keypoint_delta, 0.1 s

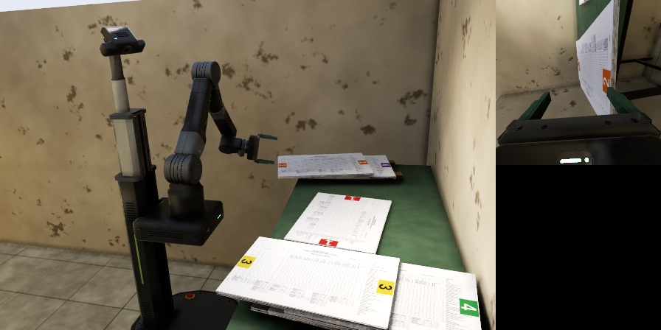R 86 597 1926, 98 16 -11, -16 99 1, 110. Base. Camera 1562, -2 33 95, 100 6 0

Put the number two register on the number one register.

R497515496500490504503500504
